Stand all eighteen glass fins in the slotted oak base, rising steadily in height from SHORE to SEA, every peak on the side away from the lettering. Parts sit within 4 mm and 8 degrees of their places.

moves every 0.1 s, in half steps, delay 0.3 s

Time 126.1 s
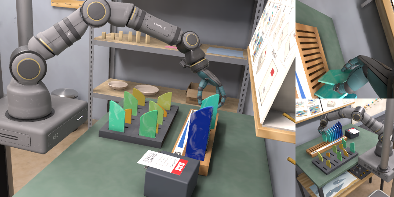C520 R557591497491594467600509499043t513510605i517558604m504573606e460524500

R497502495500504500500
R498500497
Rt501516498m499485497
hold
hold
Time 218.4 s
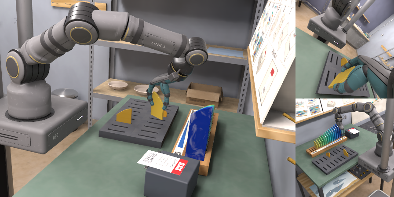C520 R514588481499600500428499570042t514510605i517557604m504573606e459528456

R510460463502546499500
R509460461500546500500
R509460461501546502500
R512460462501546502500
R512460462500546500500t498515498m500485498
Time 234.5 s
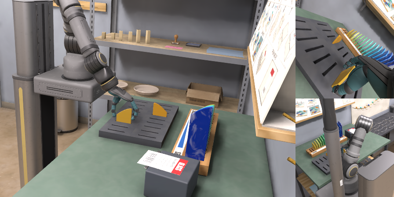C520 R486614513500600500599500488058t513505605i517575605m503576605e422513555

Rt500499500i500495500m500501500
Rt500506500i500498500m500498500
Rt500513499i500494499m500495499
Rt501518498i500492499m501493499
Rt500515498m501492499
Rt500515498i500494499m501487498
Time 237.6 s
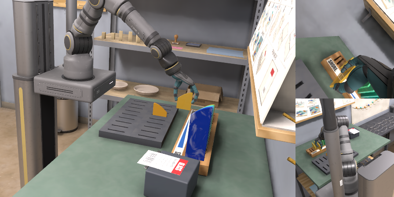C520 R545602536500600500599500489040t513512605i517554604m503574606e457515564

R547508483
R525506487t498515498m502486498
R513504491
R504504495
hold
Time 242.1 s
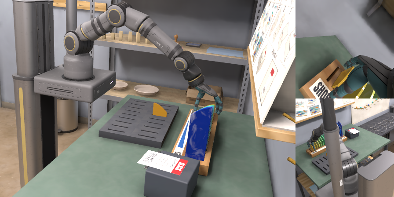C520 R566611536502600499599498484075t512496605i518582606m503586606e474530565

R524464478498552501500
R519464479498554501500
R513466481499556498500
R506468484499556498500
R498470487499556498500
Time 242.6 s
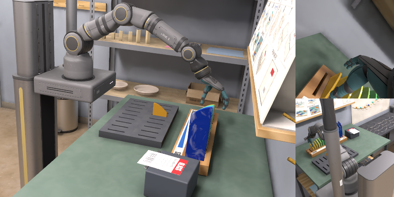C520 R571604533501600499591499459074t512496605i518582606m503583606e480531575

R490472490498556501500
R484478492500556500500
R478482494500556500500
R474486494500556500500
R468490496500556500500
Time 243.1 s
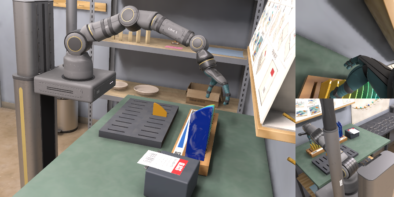C520 R573597529501600499566498425074t512496605i518582606m503583606e485535584

R463494497501554502500
R459498498501554502500
R456502500501554502500
R454504501500556500500
R452506502500556500500
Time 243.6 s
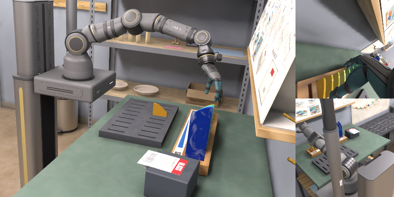C520 R566593528500600499525499403074t512496605i518582606m503583606e487539589

R451508501500556500500
R451510501501556502500
R451510501501554502500
R450512502501554502500
R448512503500554500500
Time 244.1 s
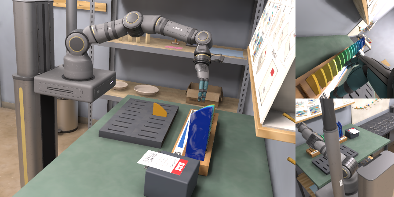C520 R556594528500600499483499402074t512496605i518582606m503583606e489541590

R448512503500556500500
R449510505500556500500
R449510505501556502500
R447510506501556502500
R449510507502554499500
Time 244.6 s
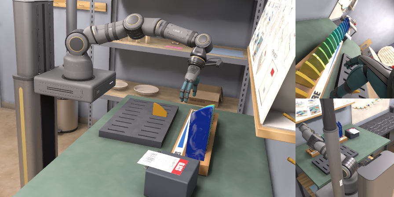C520 R546596528500600499447500415074t512496605i518582606m503583606e489543590

R451508508502554499500
R454508508500554500500
R455508510501556502500
R457510509501556502500
R460510509501554502500
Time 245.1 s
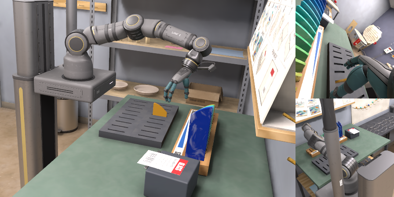C520 R534599530501600500414501448074t512496605i518582606m503583606e489544588

R463512510500552500500
R467514509500548500500e500504493
R471514508500542500500e501504494
R480516507501532502500
R488516504502520499500
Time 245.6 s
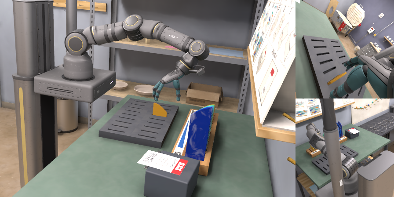C520 R525601532500600500401500488074t512496605i518582606m503583606e489544585

R493514500502510499500
hold
hold
hold
R500506500
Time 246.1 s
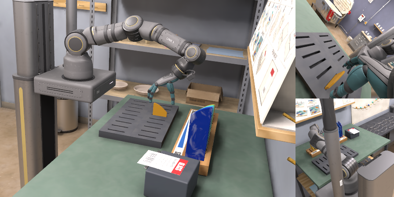C520 R521605533501600500401501511074t512496605i518582606m503583606e489545584

R500516500
R499534498498502501500
R499546498
R499548498
R502540499t500502500i500498500m500498500
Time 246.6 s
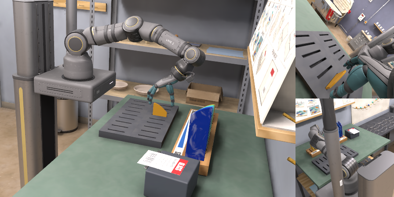C520 R521607533501600500401501511074t512496605i518582606m503583606e489545583

R500526500t500504500i500496500m500496500
Rt500504500i500496500m500496500
R499504498t500504500i500496500m500496500
Rt500502500i500499500m500499500
Rt500507500i500496500m500498499
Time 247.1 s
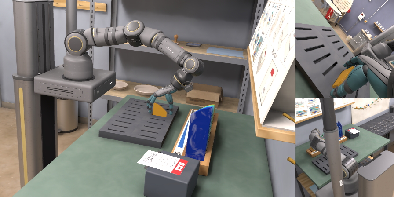C520 R521615533500600499401500512070t513498605i517580606m503581606e490550583

Rt500503500m500496500
Rt500508500i500492500m500490500
Rt500510500i500489500m500488500
R500500500t500503500i500499500m500499500
Rt500508500i500499500m500499500
Rt500515498i500496499m500497499
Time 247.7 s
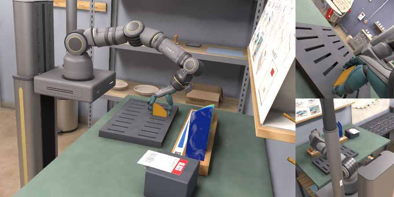C520 R521616533500600499401500512055t513506605i517573606m503574605e490550583

Ri500493499m500495499
Rt500516498i500491499m500489499
Ri500493499m501485498
hold
Rm501485498
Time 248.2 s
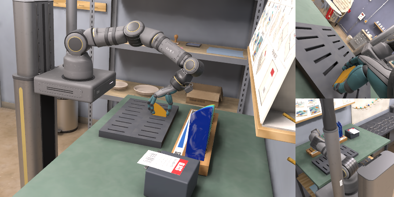C520 R521616533500600499401500512045t513512604i517564605m503575605e490550583

hold
hold
R499490498
R499480498
R500470500
R500466500500498500500
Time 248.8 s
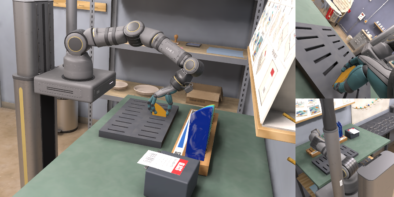C520 R521616533500600499401500512042t513512605i517558604m503575606e490550583

R504466502500490500500
R510470503501482502500
R516476506501468502500
R521484509500458500500t499515498
R525488511500450500500
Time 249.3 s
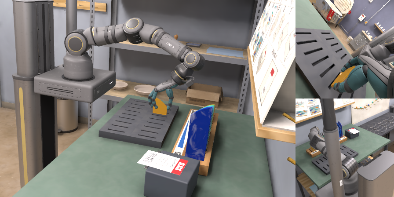C520 R521610533500600499401500510042t514512605i517558604m503575606e490547584

R525492511500446500500
R527492510500444500500
R527492510500444500500
R528492512500446500500
R530492511500446500500
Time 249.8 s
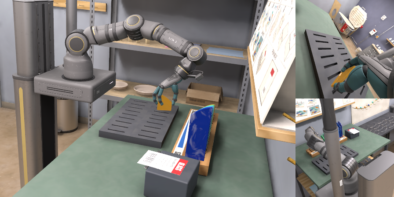C520 R525607535500600500402500479041t514512605i517558604m503575606e490544589

R530492511500446500500
R528492512500446500500t498514498
R528490512500444500500e489480540
R527490510500444500500e487480537
R529492509499446498500e485478533
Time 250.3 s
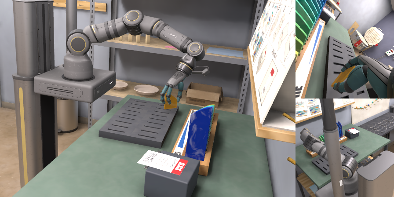C520 R532605538500600500422500437041t514512605i517558604m503575606e488540597

R529492509499446498500e483474524
R530492511499446498500
R530492511498444501500
R528492512498444501500
R530492511500446500500
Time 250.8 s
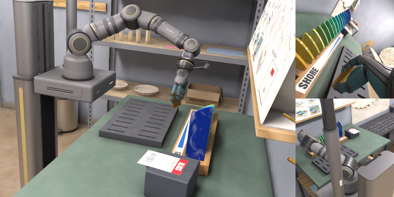C520 R539603540500600500455500411041t513512605i517558604m503575606e485535605

R529492509499446498500
R529492509499446498500
R529492509500446500500
R529490509500446500500
R527492507500446500500
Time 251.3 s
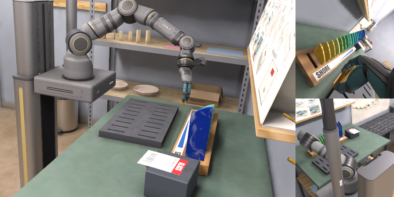C520 R545602543500600499492499400041t513512605i517558604m503575606e481529607

R530492508500444497500
R530494508502444499500
R531494505502446499500
R531498505500446500500
R531500505502446499500
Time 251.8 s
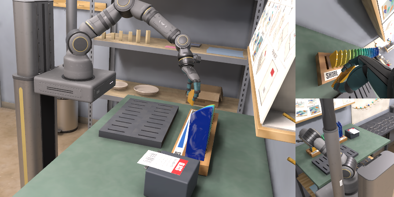C520 R552600546501600499538499407041t513512605i517558604m503575606e477523605

R530500501502444499500
R529502499502444499500
R528504495499446498500
R527506490500446497500
R526506484502446499500
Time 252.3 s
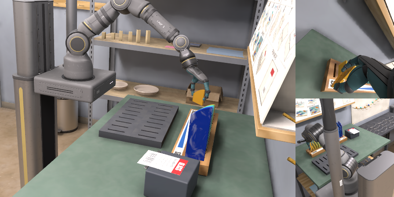C520 R559600547500600500573499431041t513512605i517558604m503575606e474519595

R524508478502446499500
R521512478502452499500
R518514480502458499500
R513516483502468499500
R508516487502478499500
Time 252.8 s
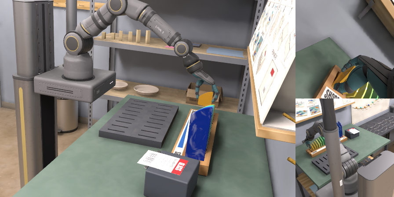C520 R564602545501600499593499463041t513512605i517558604m503575606e473521577

R504514492502488499500
R500512497
R499506498500498500500
R499502498500498500500
hold
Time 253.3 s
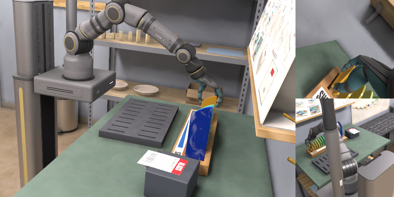C520 R567606542502600500599499486041t513512605i517558604m503575606e472527566

hold
R500500500
hold
R500504500
R498508501
R498512501501500502500
R498512501
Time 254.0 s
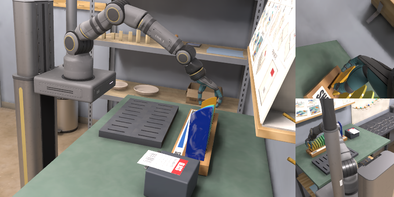C520 R567606541502600500599499487041t513512605i517558604m503575606e472528565

R498512501
R500512500
R500512500
R500512500
R500512500
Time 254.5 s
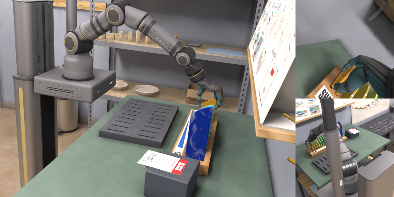C520 R567608542501600501599499487041t513512605i517558604m503575606e473529564

R500512500
R500510500
R500510500
R499510498
R499510498
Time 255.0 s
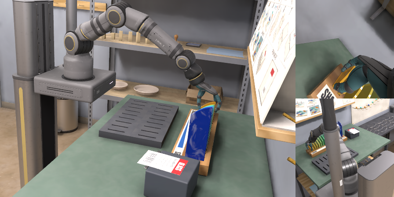C520 R567612542501600501599499487041t513512605i517558604m503575606e474530564

hold
hold
R500500500
hold
hold
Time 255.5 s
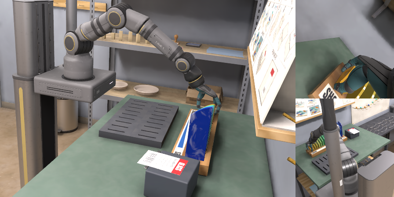C520 R567614542501600501599499487041t513512605i517558604m503575606e474531563

Rt499507499m501492499
Rt500501500m500499500
Rt500499500i500501500m500501500
Rt500499500i500502500m500502500
Rt500498500i500503500m500502500
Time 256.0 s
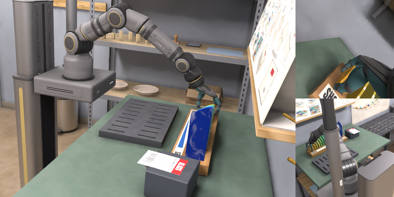C520 R567614542501600501599499487042t513511605i517558604m503575606e474531563

Rt500497500i500504500m500503500
Rt500491500i500514501m500508500
Rt500491500i500517502
Ri500514501m500504500
Rm500499500
R500496500t500495500i500506500m500502500
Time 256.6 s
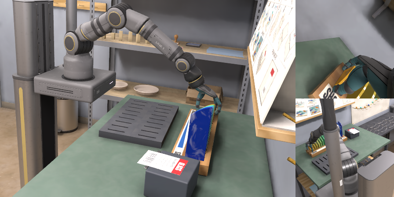C520 R567614542501600501599499487058t513505605i517568605m503582606e474531563

R503488500i500505500m500501500
R503474505m500500499
R501460512m500498500
R489442523m500498500
R472426537
